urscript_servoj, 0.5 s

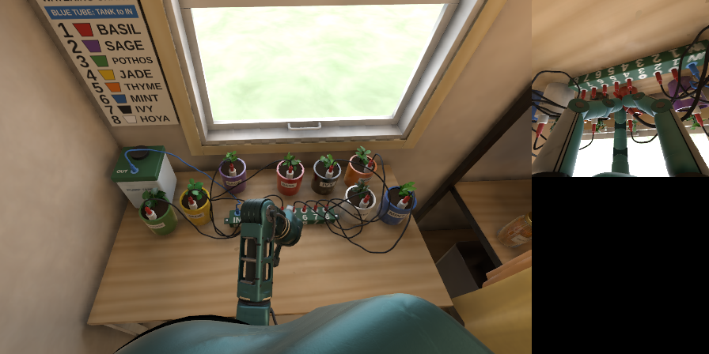R joints 43 8 110 -35 -108 -48, 341 -344 137, 37 -48 -79, 93 13 36, 3, tips 0 -5 145, 11 6 150, -10 6 150. Torso joints 714. Base. Head -40 52. Camera 88 -49 842, 47 -40 -78, -65 -76 0
servoj([0.7509, 0.1342, 1.9199, -0.6082, -1.8920, -0.8451])
rq_move(251)
set_thumb([0.000, -0.005, 0.145])
set_index([0.011, 0.006, 0.150])
set_middle([-0.010, 0.006, 0.150])
set_torso([0.714])
set_base([0.000, 0.000, 0.0000])
set_head([-0.7015, 0.9003])

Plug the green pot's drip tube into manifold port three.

servoj([0.8415, 0.1868, 1.7593, -0.1008, -1.8031, -0.3206])
rq_move(212)
set_thumb([0.000, -0.005, 0.146])
set_index([-0.025, -0.013, 0.117])
set_middle([0.026, -0.013, 0.117])
set_base([0.000, 0.000, 0.0002])
set_head([-0.7000, 0.9003])
